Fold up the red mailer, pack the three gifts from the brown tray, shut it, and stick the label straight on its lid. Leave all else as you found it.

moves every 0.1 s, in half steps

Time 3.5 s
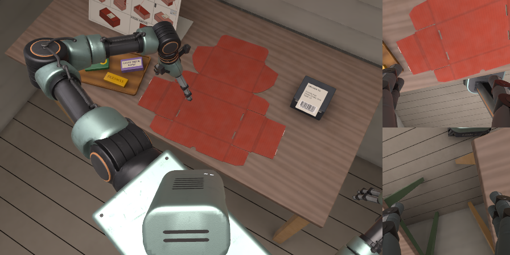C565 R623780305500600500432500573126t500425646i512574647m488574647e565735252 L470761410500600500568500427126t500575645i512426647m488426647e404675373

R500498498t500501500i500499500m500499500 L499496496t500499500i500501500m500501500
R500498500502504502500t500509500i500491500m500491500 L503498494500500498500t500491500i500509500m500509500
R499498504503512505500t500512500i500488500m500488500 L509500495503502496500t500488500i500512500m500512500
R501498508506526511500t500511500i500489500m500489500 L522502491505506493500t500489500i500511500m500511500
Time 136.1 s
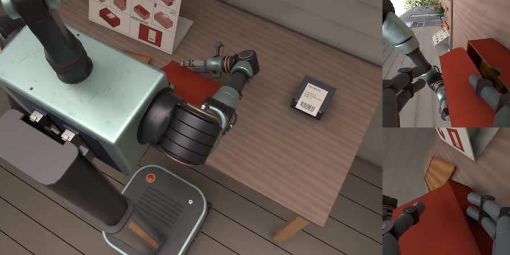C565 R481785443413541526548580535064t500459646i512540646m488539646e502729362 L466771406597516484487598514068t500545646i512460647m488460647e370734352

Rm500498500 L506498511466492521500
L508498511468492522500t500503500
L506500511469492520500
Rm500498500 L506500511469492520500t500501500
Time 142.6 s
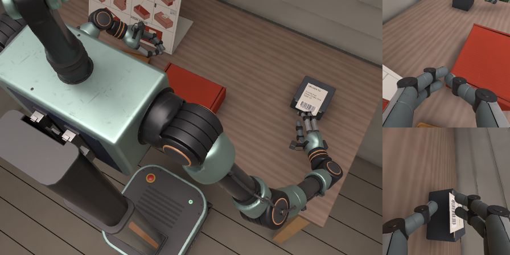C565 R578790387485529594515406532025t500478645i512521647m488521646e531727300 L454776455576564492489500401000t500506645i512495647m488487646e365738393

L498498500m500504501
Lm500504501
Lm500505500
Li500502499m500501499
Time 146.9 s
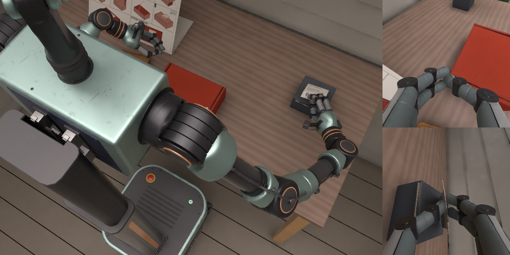C565 R587776400484529594516407532000t500493645i512506647m488508646e537724305 L454776455576564492489500401000t500504643i512496646m488494646e365738393

R501430504499500504500
R498446500499500504500 Lt500499500
R498462500
R498480500502500502500
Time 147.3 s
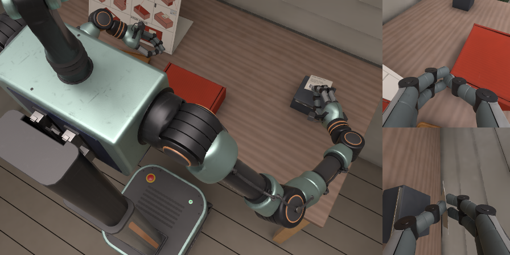C565 R587765401483530594519407533000t500493645i512506647m488508646e539720299 L454776455576564492489500401000t500504644i512496646m488494646e365738393

hold
hold
hold
R498498500 B499501499
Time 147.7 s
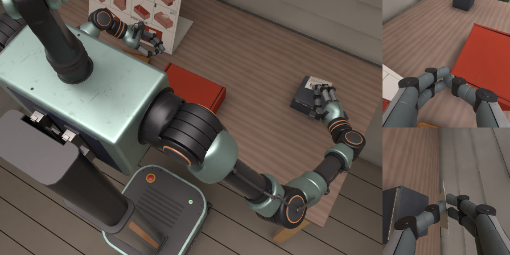C565 R588764401483529594519407532000t500493645i512506647m488508646e539720299 L454776455576564492489500401000t500504644i512496646m488494646e365738393

B495506493
B488514483
B481523472
B474532461
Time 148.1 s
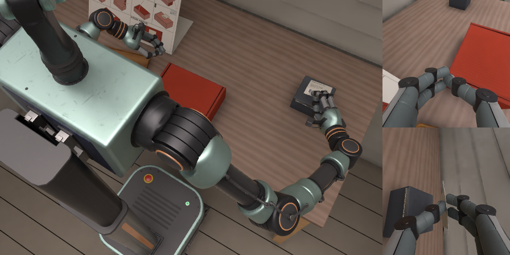C565 R585765394487529595521407531000t500493645i512506647m488508646e531720293 L454776453576565488485500401000t500504644i512496646m488494646e361738395

B468540453
Ri500495498m500495497 B464545446
B460551439
B458554435
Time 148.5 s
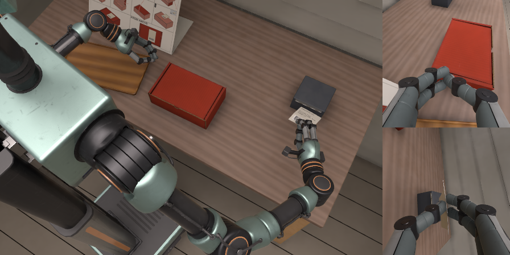C565 R568765366502529596525407528000t500493645i512506647m488507646e500720275 L447776445573564477470500405000t500504644i512496646m488494646e347738402

B458554435
B458555435
B459554436
B462548442
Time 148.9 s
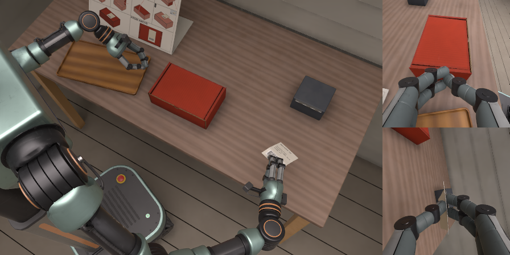C565 R542764338520529594530407522000t500493645i512506647m488507645e459720262 L438775438568564464453500412000t500504644i512496646m488494646e333738414

B466542448
B470537455
B477529465
B483521474
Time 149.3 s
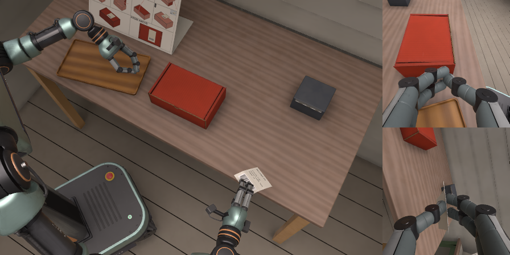C565 R521764321532529590532407518000t500493645i512506647m488507645e429720256 L431775434562564455442500419000t500504644i512496646m488494646e324738424

B490511485
hold
hold
hold
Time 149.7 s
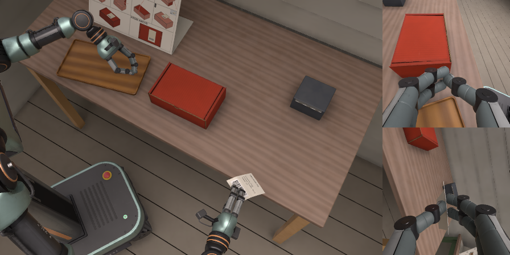C565 R517764318534529589533407517000t500493645i512506647m488507645e423720255 L430776433561564453439500420000t500504644i512496646m488494646e323738426

hold
hold
hold
hold
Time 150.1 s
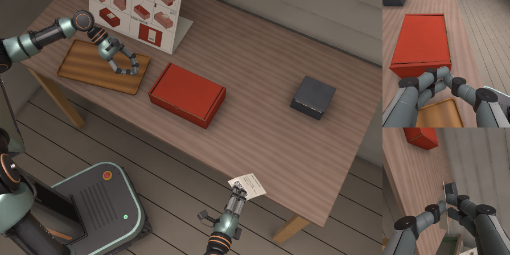C565 R517764318534529589533407517000t500493645i512506647m488507645e423720255 L430776433561564454440500420000t500504644i512496646m488494646e323738426

hold
hold
hold
R492498513500498500500
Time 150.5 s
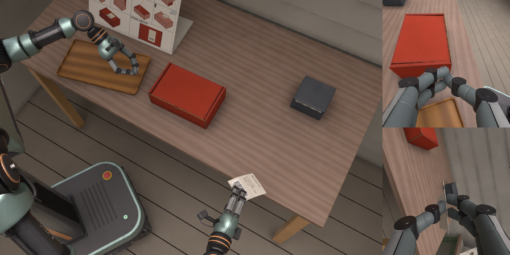C565 R517765318534529589533407517000t500493645i512506647m488507645e423720255 L431776433561564454440500420000t500504644i512496646m488494646e323738426

R484498528500496500500 L500498502500500498500
R474498551500492500500 L504498503503502496500
R467500572500488500500 L508498503505502495500
R463502585500486500500 L511498506505502495500
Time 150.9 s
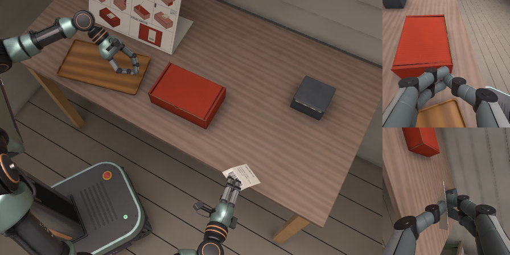C565 R514765325530529591533407519000t500493645i512506647m488507645e422723258 L431776433562564454439502421000t500504644i512496646m488494646e324738426

R461502587500486500500 L515498506505504493500
R460500589500486500500 L519498509507504491500
R461500587500486500500 L521498509510504487500
R458502589500484500500 L525498510510504487500
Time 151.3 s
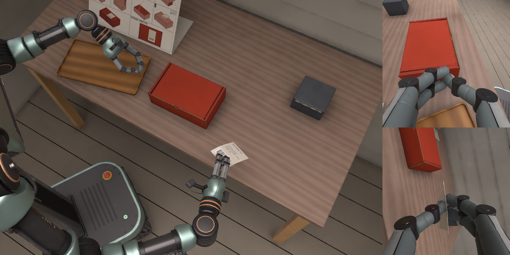C565 R505766346520529594530407522000t500493645i512506647m488507645e420729268 L436775435565562456437510423000t500504644i512496646m488494646e326738425

R461502587500484500500 L527498510510506487500
R461500587500486500500 L527496510510506485500
R461502587500486500500 L527498510510506485500
R461500585500486500500 L527498510510506485500
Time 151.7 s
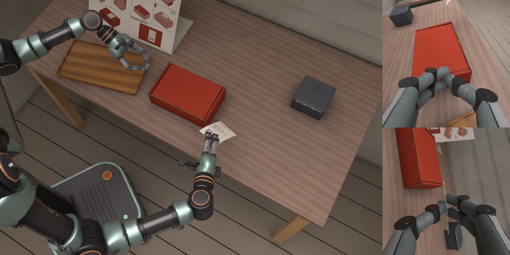C565 R498766362512529595528407525000t500493645i512506647m488507645e418735280 L441775437568559457436520426000t500504644i512496646m488494646e331739425

R461502585500484500500 L529496510512506486500
R461502587500484500500 L529498510512506486500
R461502585500486500500 L527498510510506487500
R461500587500486500500 L525498510510506487500
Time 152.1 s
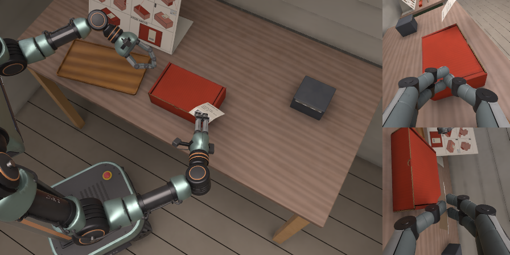C565 R490767382500529596525407528000t500493645i512506647m488507645e417737295 L448775439572555458435534432000t500504644i512496646m488494646e336739425

R461502587500486500500 L523496508510504487500
R461502585500486500500 L519496507508504489500
R459500587500486500500 L518496505505504491500
R461500585498486500500 L514498504505502493500
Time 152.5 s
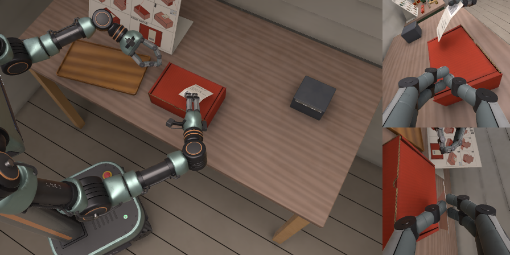C565 R483768398492529595523407530000t500493645i512506647m488507645e417737310 L452775441575552459436542436000t500504644i512496646m488494646e340739426

R464502578498486500500 L510498503505502495500
R473500559500490498500 L506498501
R482500538500494498500 L504498501502500498500
R491500517500496500500 L500498498
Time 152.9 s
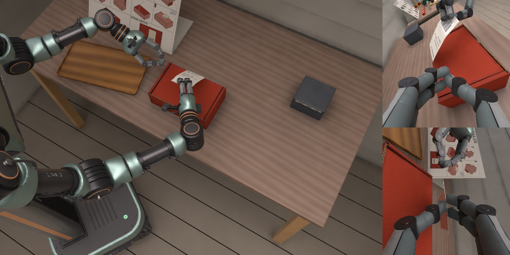C565 R476769413484529594519407532000t500493645i512506647m488507645e418734320 L455775442576550459436545438000t500504644i512496646m488494646e341739426

R495498503
hold
hold
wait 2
R499498496
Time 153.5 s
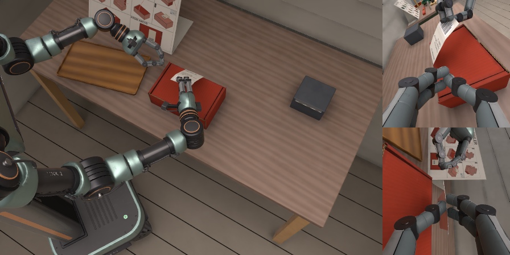C565 R476769415483529594519407532000t500493645i512506647m488507645e418734321 L455775442576550459437546438000t500504644i512496646m488494646e341739426

hold
R499496496
hold
R500498498
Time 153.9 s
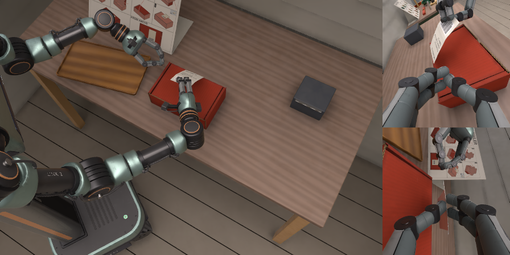C565 R476769414483529594519407532000t500493645i512506647m488507645e418734320 L455775442576550459437546438000t500504644i512496646m488494646e341739426

hold
R500502498
R499512496502502502500
R499522496503502507500
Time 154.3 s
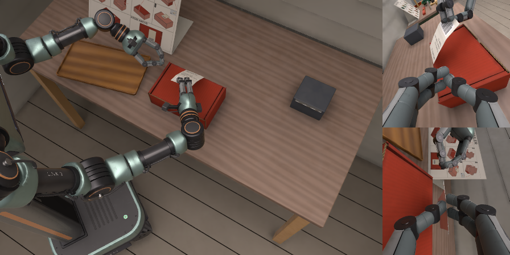C565 R476770414483529594520407532000t500493645i512506647m488507645e419734320 L455775442576550459437546438000t500504644i512496646m488494646e341739426

R499532496505500509500
R499532496505500509500 L505500495498502500500
R499526496 L516504490496502501500
R497520493500500502500 L533506485491500505500
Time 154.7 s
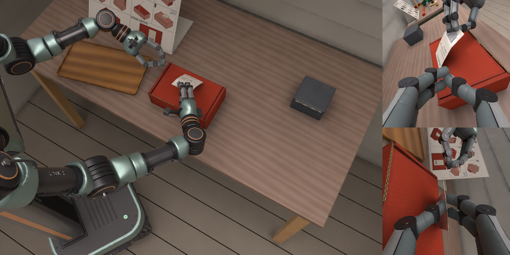C565 R476776414482525595525408529000t500493645i512506647m488507645e422732321 L456775441576550458436545438000t500504644i512496646m488494646e343738426

R495516491496500501500 L546512477485500508500
R495516491491500505500 L555514474482502509500
R495516491489500506500 L557516472482502511500
R495514491487500506500 L550512475484502510500i500501500
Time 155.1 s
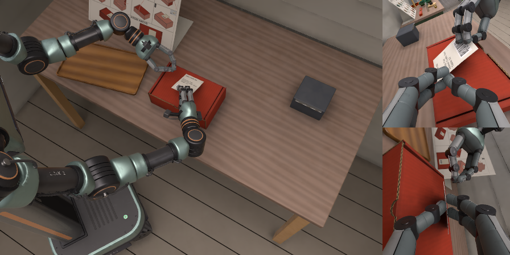C565 R475780412481528594527410533000t500493645i512506647m488507645e422732321 L465778437573549453433535434000t500504644i512496646m488494646e356736425

R493514491489500506500 L539508480489500508500
R495508493493500505500 L522504487493500505500
L509500493
R498498498498500500500 Li500500499
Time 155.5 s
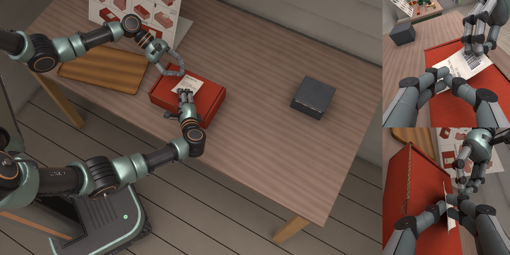C565 R475783411480534592531413538000t500493645i512506647m488507645e422732320 L473780433570549448432526432000t500504644i512497647m488494646e364734425

hold
hold
L507502495
R498498500 L518504489
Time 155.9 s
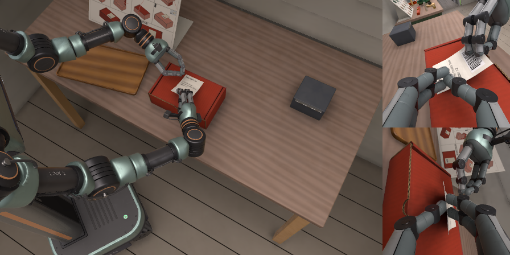C565 R475783411480534592531413539000t500493645i512506647m488507645e422732320 L473780433570549448432526432000t500504644i512496646m488494646e364734425

R498498500500500502500 L532508478
R498498500498500502500 L538510475
R498500500 L532514478
R500500500498500502500 L518516489
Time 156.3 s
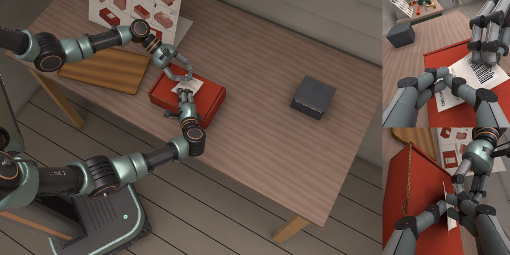C565 R475783411480535591532414540000t500493645i512506647m488507645e422732321 L480783429570549448432526432000t500504644i512496646m488494646e371731423

R500500500498500502500 L505518495
L502516498
R496498499498500500500 L498518498
L498514498
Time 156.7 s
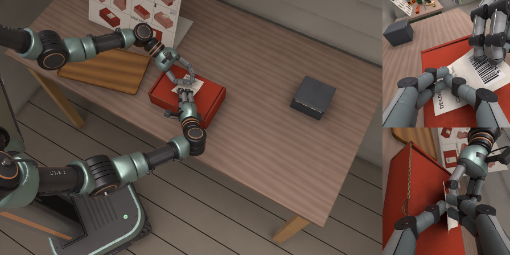C565 R475783411479536591532415541000t500493645i512506647m488507645e423732321 L481787428570549448432526432000t500504644i512496646m488494646e374729424

R498498500 L498510500
Rt500506497m500495499
Rt500507497i500494498
Rm500494498
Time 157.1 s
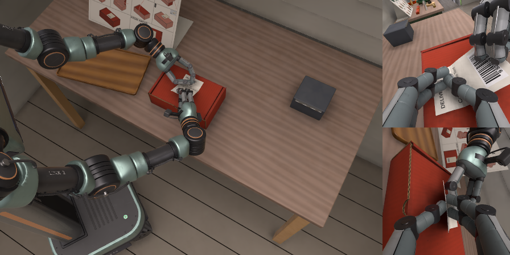C565 R475783411479536591532415541000t500493645i512506647m488507646e423732321 L482787428571549448432527432000t500504644i512496646m488494645e375729424

Rt500505498i500495498m500496498
R500496500t500502499i500498499m500499499
R502494502498500502500t500499500i500501500m500501500
R503494507491500505500t500498500i500503500m500502500
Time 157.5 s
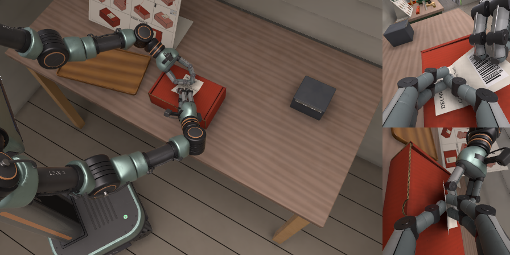C565 R475783412479537591533415542000t500493645i512507647m488508646e423732321 L482787428571549448432527432000t500504644i512496646m488494645e375729424

R505494509484500510500t500496500i500504500m500504500
R507496509476500513500t500495500i500505500m500505500
R505498509471500516500t500491500i500507500m500507501
R503500507469500516500t500491500m500504501
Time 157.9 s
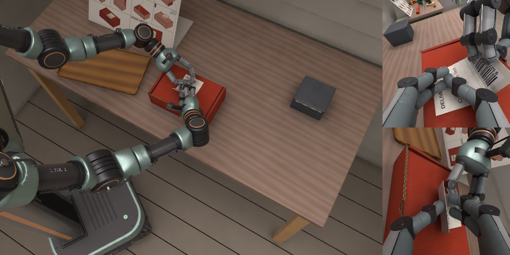C565 R476783413476548584540426554007t500487645i512512647m488512646e425729325 L482787428571549448432527432000t500504644i512496646m488494645e375729424

R501504504471500516500t500492500m500503501
R501504504471500516500
R500502502473500516500m500501500
R498500500480500511500
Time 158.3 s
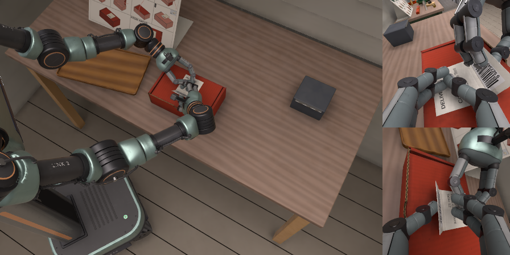C565 R476784414469561573547443567018t500480645i512515647m488515647e430725330 L482787428571549448432527432000t500504644i512496646m488494645e375729424

R497500495489500506500
R495498493t500501500
R493498491
R493496491t500502500
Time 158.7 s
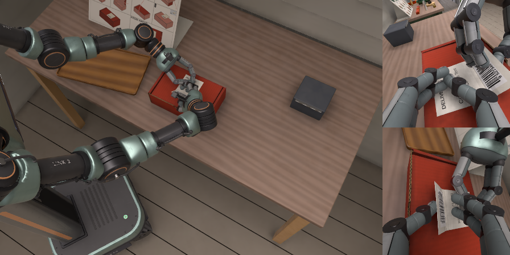C565 R476784413468563570549448570018t500480645i512516647m488515647e430724330 L482787428571549448432527432000t500504644i512496646m488495645e375729424

R494496489t500502500
R494496489t500502500
R494496489t500502500
R494496489t500502499
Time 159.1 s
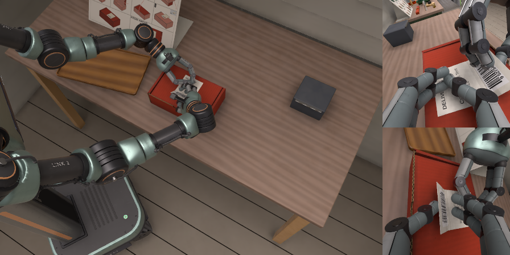C565 R475784412468563570549448570016t500482646i512516647m488515647e429726329 L482787428570548448432527432000t500504644i512496646m488496644e375729424

R496496489
L494508501
R499496494t500501499
hold
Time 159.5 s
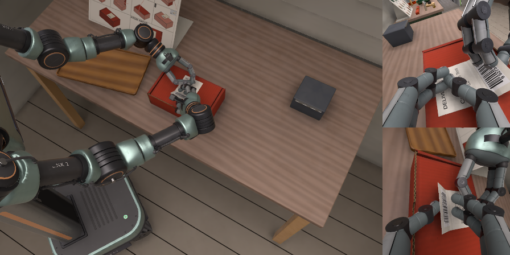C565 R474784411468563570549448570015t500484646i512516647m488515647e428727329 L482787428570548448432526432000t500504644i512496646m488496644e375729424

hold
R499496494
R497496491 Li500501500
R498496490
R496496489
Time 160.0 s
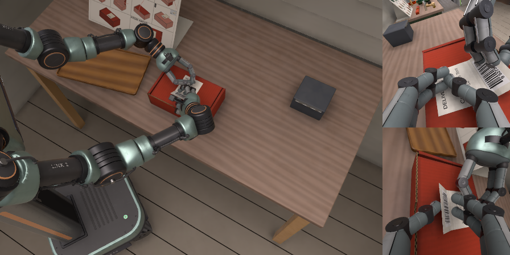C565 R474784410468563570549448570014t500484645i512516647m488515647e427727328 L482787428570548448432526432000t500504644i512496646m488496644e375729424

Rt500499500
hold
hold
hold
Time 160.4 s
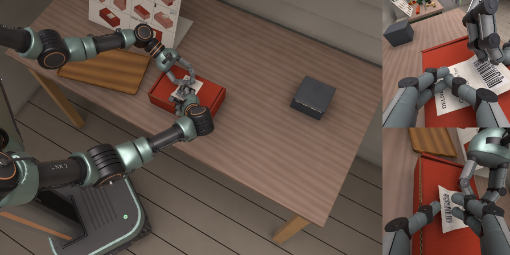C565 R473784409468563570549448570015t500484645i512516647m488515647e427728327 L482787428571549448432527432000t500504644i512496646m488494645e375729424

hold
R500500502
hold
hold
R500498500
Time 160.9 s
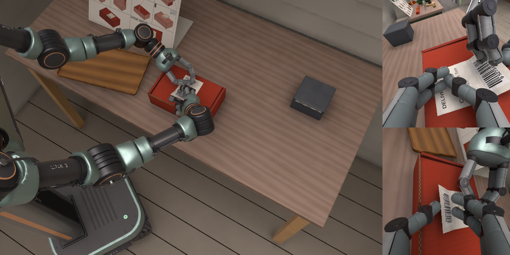C565 R474784409468563570549448570015t500483645i512516647m488515647e427727328 L482787428571549448432527432000t500504644i512496646m488494645e375729424

hold
hold
R497500493
R492498489
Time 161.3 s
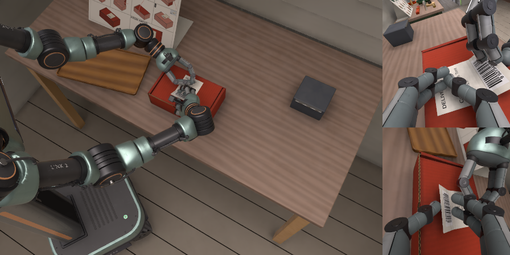C565 R474784410468563570549447570015t500483645i512516647m488515647e427728327 L482787428571549448432527432000t500504644i512496646m488494645e375729424

R490498484
R489498480 L494506499
R484498469 L492494497
R482494457 L489484490
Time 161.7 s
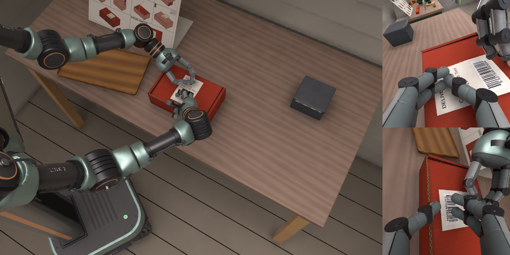C565 R471784405468563570549448570015t500483645i512516647m488515647e423731324 L481787428570549448432526432000t500504644i512496646m488494646e374729424

R491484442507500497500 L487480482
R505476428515500492500 L484482475
R518472418522500487500 L482494473
R526472421522500487500 L486504474
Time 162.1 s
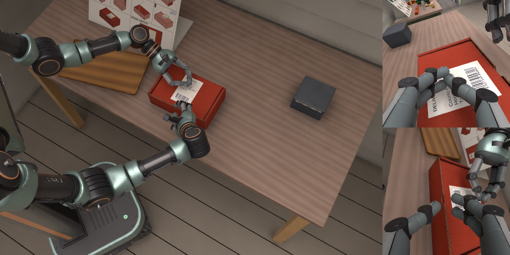C565 R472780392471559576546439565015t500483645i512516647m488515647e418736311 L479784424570549449432526432000t500504644i512496646m488494646e369733420

R521478439518498491500 L491518482
R514486464511498496500 L495522493
R504494484507500497500 L496518499
R501496496 L496504501
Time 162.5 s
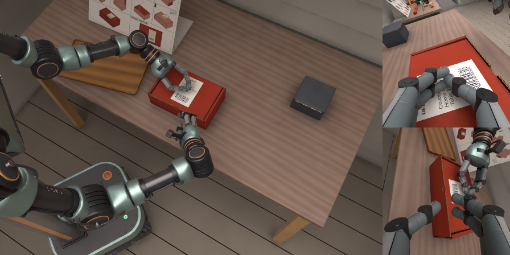C565 R476777382473553581542431559015t500483645i512516647m488515647e419737302 L478787421570549448432526432000t500504644i512496646m488494645e369733418

R498498500500500500500 L494494499
L494484497
L492480487
L487484478
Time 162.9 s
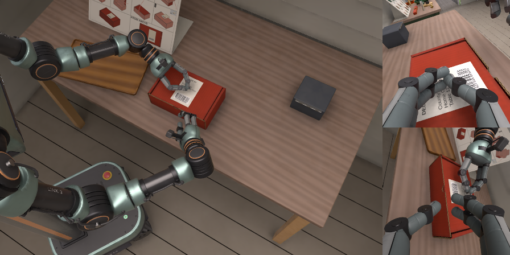C565 R476777383473553581543432559015t500483645i512516647m488515647e419737302 L477786421570549448432526432000t500504644i512496646m488494646e367734417

L482494471
L482504473
L489516482
L495522493
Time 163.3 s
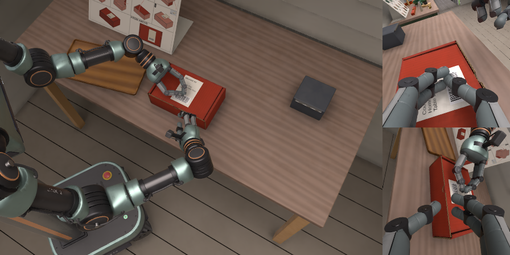C565 R475777382473553581542431559015t500483645i512516647m488515647e419737302 L474786415570549449432526432000t500504644i512496646m488494646e363736413

hold
hold
L496494499
L494484497
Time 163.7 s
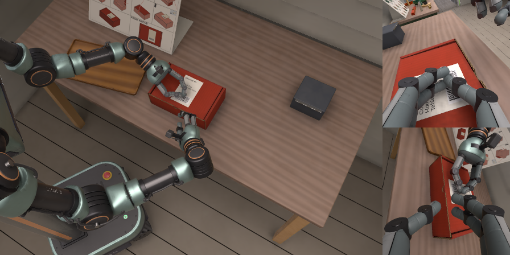C565 R475777382473553581542431559015t500483645i512516647m488515647e419737302 L474788415570549449432526432000t500504644i512496646m488494646e364736413

L492478487
L485484478
L482496471
L484506473
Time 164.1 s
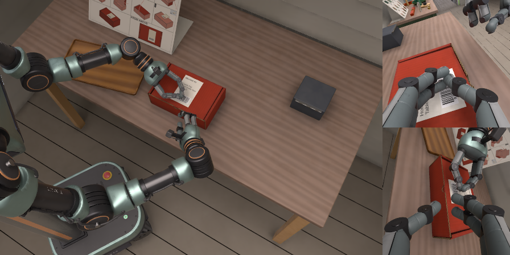C565 R475777382473553581543431559015t500483645i512516647m488515647e419737302 L472785412570549449432526432000t500504644i512496646m488494646e360738409

L489516482
L493522493
L496516497
L498506500
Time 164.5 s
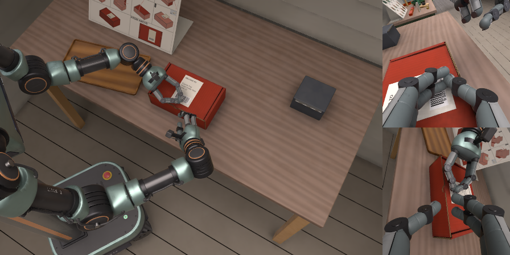C565 R475777382473553581543431559015t500483645i512516647m488515647e419736302 L471788409570549449432526432000t500504644i512496646m488494645e360738407

hold
hold
hold
Rt500492500i500508499m500509500 L498492500t500502500i500498500m500499500
Rt500485500i500515499m500515500 L496478501t500511501i500489501m500491501
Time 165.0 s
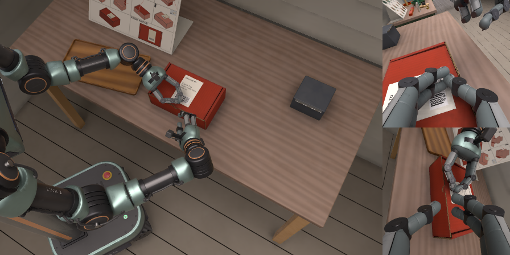C565 R475777382473553581543431559017t500482645i512517647m488516647e419737302 L470788409570549449432526432000t500504644i512496646m488494645e359738407

L493460509t500520501i500480501m500484501
L487452522502500498500t500521501i500479501m500482501
Rt500497500i500504500 L473452546509500495500i500485500
L459456571513498492500
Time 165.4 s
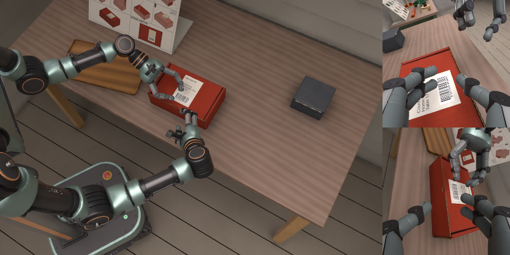C565 R476777382473553581543431559043t500469645i512530646m488529647e419737302 L469780413571550449432528432027t500523645i512478647m488479646e356739408

L453458586516498490500
L450458590516498490500i500499500
L453460586516498490500t500499501i500501500
L458466575513498492500i500501500
